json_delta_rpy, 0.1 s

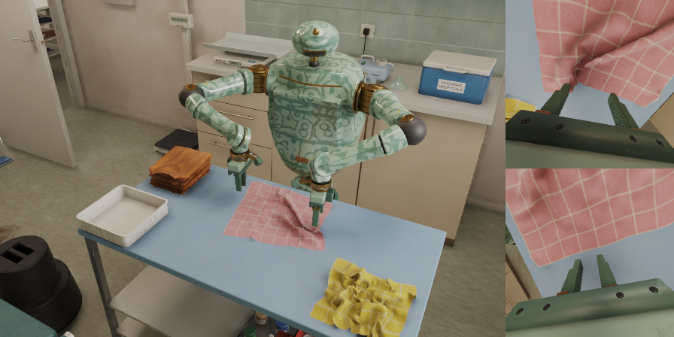R 439 -122 77, -1 0 -100, 99 10 -1, 28. L 455 196 59, 0 0 -100, -98 -19 1, 71. Base. Camera 1613 611 1001, -74 -43 -52, -49 87 -2

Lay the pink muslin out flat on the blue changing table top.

{"right": {"position": {"x": 19.5, "y": 5.6, "z": -0.2}, "rotation": {"roll": 0.1, "pitch": 0.0, "yaw": 0.8}}, "left": {"position": {"x": 10.7, "y": 4.3, "z": 0.6}, "rotation": {"roll": 0.0, "pitch": 0.0, "yaw": 1.3}, "grip": 0.62}}
